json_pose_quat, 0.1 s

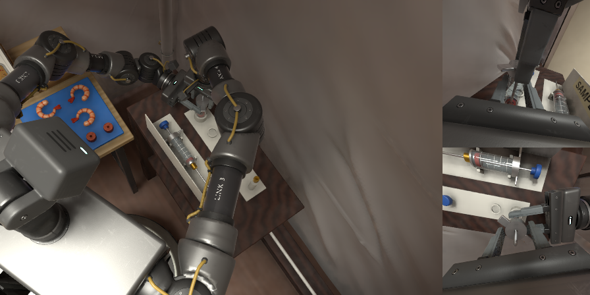R 581 31 132, 0 0 -100, -4 100 0, 51. L 581 31 91, 1 -99 -10, -100 -1 0, 32. Base. Camera 70 -240 1248, 35 12 -93, 55 -83 10
{"right": {"position": [0.581, 0.031, 0.132], "rotation": [0.000, 0.020, -1.000, 0.001], "gripper": 0.051}, "left": {"position": [0.581, 0.031, 0.091], "rotation": [0.471, 0.528, -0.523, 0.476], "gripper": 0.032}, "base": [0.000, 0.000, 0.000]}

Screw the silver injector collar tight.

{"right": {"position": [0.581, 0.031, 0.134], "rotation": [0.000, 0.051, -0.999, 0.001], "gripper": 0.056}, "left": {"gripper": 0.001}}
